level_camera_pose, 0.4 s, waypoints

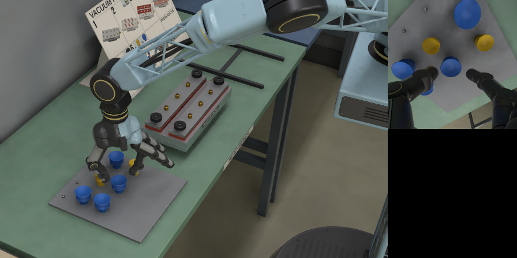R -134 1076 1178, 3 100 1, 93 -3 37, 48, tips 0 -37 176, 30 124 157, 0 35 178, -30 125 157. Base. Camera 1144, 3 62 78, 100 -5 0
R467769545503600501593497537048t500500500i500500500m500500500r500500500 B500500500

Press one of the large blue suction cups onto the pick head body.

R466772545502600501593498537048
